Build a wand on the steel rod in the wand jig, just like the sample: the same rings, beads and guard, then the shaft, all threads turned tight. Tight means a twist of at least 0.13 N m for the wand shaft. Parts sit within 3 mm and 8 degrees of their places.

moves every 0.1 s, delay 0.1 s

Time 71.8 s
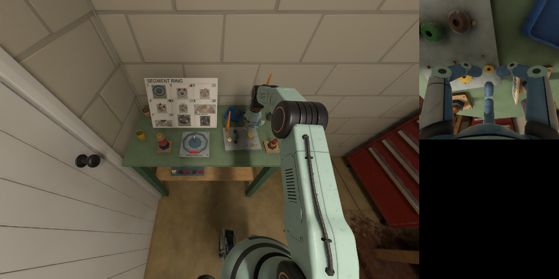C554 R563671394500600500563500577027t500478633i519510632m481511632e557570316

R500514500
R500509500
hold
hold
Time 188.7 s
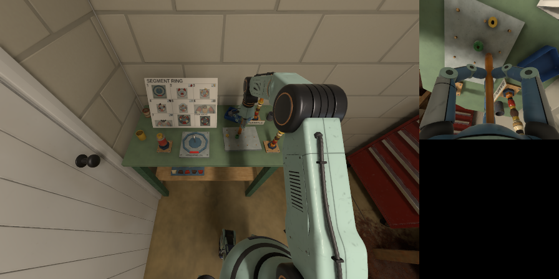C554 R549653386500600500516500599010t500486633i512506633m489506633e550552308

R500499500t500509494
R500493500
R500486500
R500479500
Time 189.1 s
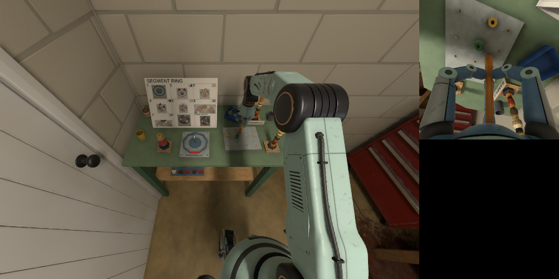C554 R549651386500600500516500599009t500487632i511506632m490506632e550551308

R500477500
R500492500
R500510500
R500519501
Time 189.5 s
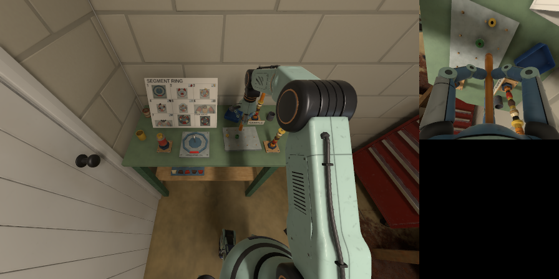C554 R549645387500600500516500599009t500487632i511506632m490506632e550548306

R500519501
R500515500
R500509499
R500505500
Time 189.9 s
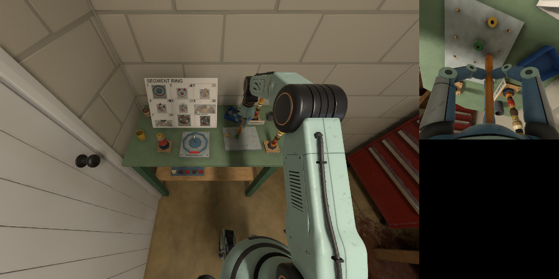C554 R549653387500600500516500599009t500487632i511506632m490506632e550552308

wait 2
Rt500506496i491495494m509495494
Rt500502499i497498498m503498498
Rt500499500i501500500m499500500
Rt500497500i503502500m497502500
Rt500495500i504503500m496503500
Rt500491501i507505500m491505500
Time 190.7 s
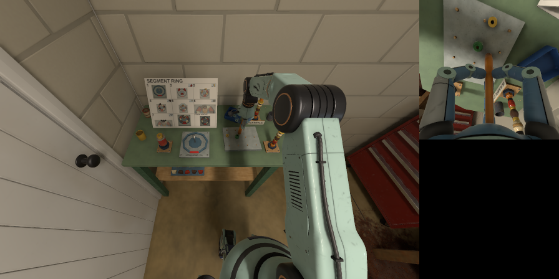C554 R549653387500600500516500599013t500485632i513507632m488507632e550552308

Rt500493500m493504500
Rt500496500
hold
Rt500501500
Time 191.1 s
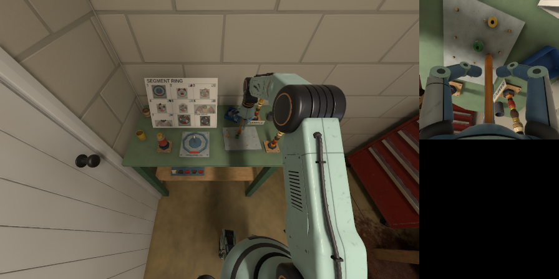C554 R549653387500600500516500599029t500477632i519511632m481511632e550552308

R500499500
R500494500
R500487500
R500477500
R500469500
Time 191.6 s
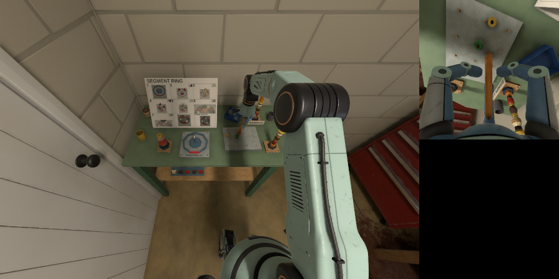C554 R549649387500600500516500599028t500478632i520511632m481511632e550551308

R500464500
R500464499
R500465500
R500469500
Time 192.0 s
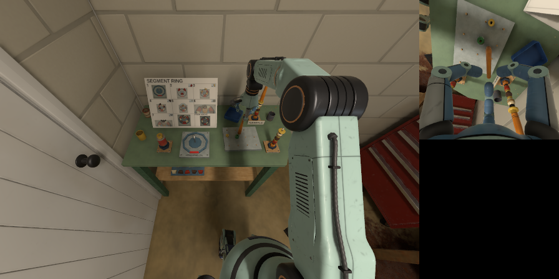C554 R549633387500600501516499599028t500478632i520511632m481511632e550545304

hold
R499499499
R499505500
R500502500
